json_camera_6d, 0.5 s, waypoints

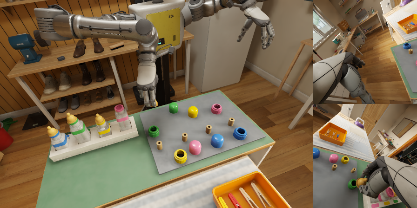R -15 -14 629, 9 74 66, -18 67 -72, 18, tips 16 33 134, 26 69 136, 7 67 135, -12 46 60. L 441 -286 735, 9 74 66, -66 -45 60, 104, tips 9 10 133, 25 -112 135, 7 -113 135, -11 -113 131. Base. Camera 1413, -9 -74 -66
{"right": {"position": [-0.015, -0.014, 0.629], "rotation": [0.978, 0.053, -0.199, -0.183, 0.669, -0.720], "gripper": 0.018, "thumb": [0.016, 0.033, 0.134], "index": [0.026, 0.069, 0.136], "middle": [0.007, 0.067, 0.135], "ring": [-0.012, 0.046, 0.060]}, "left": {"position": [0.441, -0.286, 0.735], "rotation": [-0.742, 0.497, -0.451, -0.664, -0.450, 0.597], "gripper": 0.104, "thumb": [0.009, 0.010, 0.133], "index": [0.025, -0.112, 0.135], "middle": [0.007, -0.113, 0.135], "ring": [-0.011, -0.113, 0.131]}, "base": [0.000, 0.000, 0.000]}

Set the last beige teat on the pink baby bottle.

{"right": {"position": [-0.131, -0.024, 0.606], "rotation": [0.978, 0.055, -0.200, -0.185, 0.666, -0.722], "gripper": 0.004, "thumb": [0.017, 0.046, 0.131], "index": [0.025, 0.062, 0.133], "middle": [0.007, 0.062, 0.133], "ring": [-0.012, 0.046, 0.060]}, "left": {"position": [0.440, -0.286, 0.735], "rotation": [-0.741, 0.498, -0.450, -0.664, -0.449, 0.598], "gripper": 0.104, "thumb": [0.009, 0.010, 0.133], "index": [0.025, -0.112, 0.135], "middle": [0.007, -0.113, 0.135], "ring": [-0.011, -0.113, 0.131]}, "base": [0.000, 0.000, 0.000]}
